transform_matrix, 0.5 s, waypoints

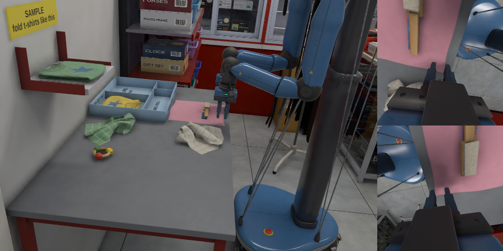R 375 -103 857, 5 0 -100, 100 1 5, 24. L 380 93 858, 5 0 -100, -100 0 -5, 22. Base. Camera 448 1448 1443, 5 -90 -43, -99 -9 7
right matrix: -0.007 0.999 0.046 0.375 1.000 0.007 -0.002 -0.103 -0.002 0.046 -0.999 0.857; gripper: 0.024
left matrix: 0.000 -0.999 0.046 0.380 -1.000 0.000 0.000 0.093 0.000 -0.046 -0.999 0.858; gripper: 0.022
base: 0.000 0.000 0.000

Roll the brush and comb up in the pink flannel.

right matrix: -0.007 1.000 0.004 0.375 1.000 0.007 -0.006 -0.099 -0.006 0.004 -1.000 0.833
left matrix: 0.000 -1.000 0.000 0.381 -1.000 0.000 0.000 0.100 0.000 0.000 -1.000 0.833
